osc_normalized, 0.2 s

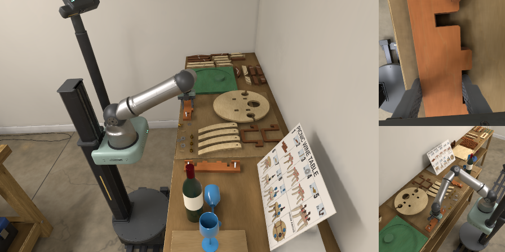R 364 372 21, 0 0 -100, 100 1 0, 49. Base. Camera 501 -976 929, -8 78 -62, 100 4 -8

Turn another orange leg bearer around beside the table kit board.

[-0.001, 0.001, 0.036, 0.000, 0.000, 0.000, 0.28, 0.000, 0.000, 0.000]
